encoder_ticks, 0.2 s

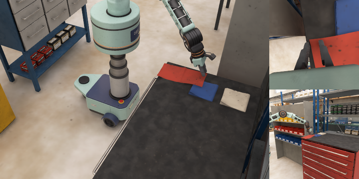R joints 29 61 -4 59 25 43 -49, 739 -363 1013, 40 3 -91, 4 -100 -1, 25. Torso joints 245. Camera 917 -1555 2025, -32 64 -70, 90 44 -1
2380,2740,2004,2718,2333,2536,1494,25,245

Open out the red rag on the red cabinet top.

2384,2749,2005,2709,2334,2537,1492,14,245
